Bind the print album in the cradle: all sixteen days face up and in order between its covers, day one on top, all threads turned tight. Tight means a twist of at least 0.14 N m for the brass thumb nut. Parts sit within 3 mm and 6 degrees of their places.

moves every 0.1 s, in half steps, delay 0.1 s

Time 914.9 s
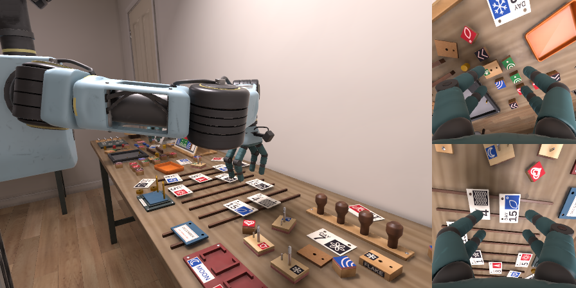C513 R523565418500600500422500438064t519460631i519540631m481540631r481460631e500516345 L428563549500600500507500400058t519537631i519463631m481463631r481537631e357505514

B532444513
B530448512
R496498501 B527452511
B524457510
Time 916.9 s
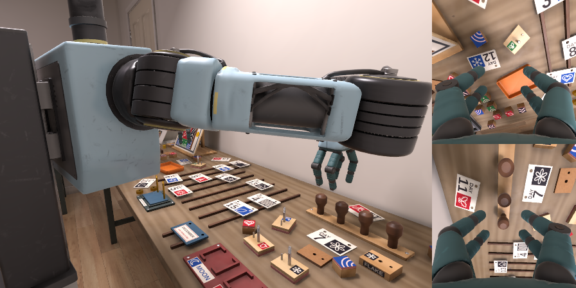C513 R575566398500600500415500447054t519464631i519534631m481534631r481467631e550516327 L462563535500600500514500401058t519537631i519463631m481463631r481537631e397505494

R572504392500542500500t500499500i500502500
R570504391498540499500m500501500
R570504391498540499500
R570504391498542499500
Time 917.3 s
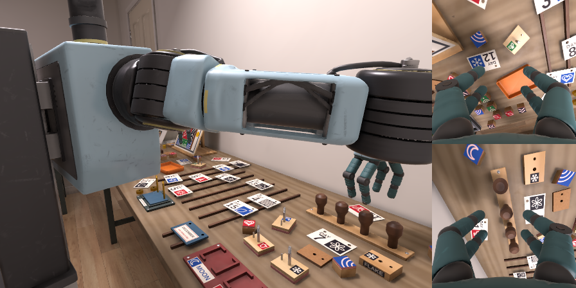C513 R587567379499600500405499469058t519463631i519537631m481537631r481463631e547514315 L462563535500600500514500401058t519537631i519463631m481463631r481537631e397505494

R570504391501542498500
R568504390501542498500
R568504390498542499500
R570504391498542499500
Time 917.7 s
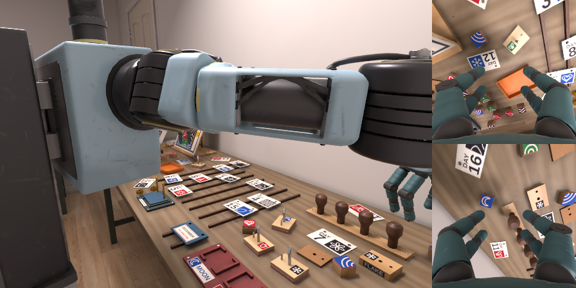C513 R600568360499600501400499494058t519463631i519537631m481537631r481463631e544513308 L462563535500600500514500401058t519537631i519463631m481463631r481537631e397505494

R570506391498540499500
R568510395499540497500
R561532405499536497500
R548554422499530497500
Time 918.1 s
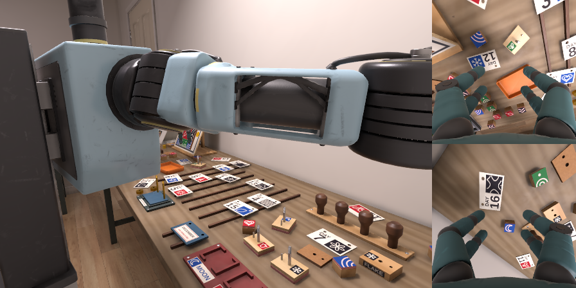C513 R613569342499600500402499519058t519463631i519537631m481537631r481463631e544513307 L462563535500600500514500401058t519537631i519463631m481463631r481537631e397505494

R530566449498520499500
R515562476
R503542492
hold
